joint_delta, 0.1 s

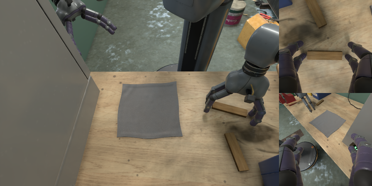R joints 43 47 -26 120 107 -87 57, 544 -54 185, -9 75 -65, 100 7 -6, 151, tips 22 -87 176, 22 87 176, -22 87 176, -22 -87 176. L joints 75 133 -85 140 -98 66 -51, 330 457 23, 24 13 -96, 47 -88 0, 135, tips 22 77 176, 22 -77 176, -22 -75 176, -22 77 176. Torso joints 605. Camera 699 479 582, -27 -47 -84, -76 64 -11

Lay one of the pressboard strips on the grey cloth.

R503498499499500499502500 L499504494502496491500479t500486500i500512500m500511500r500488500
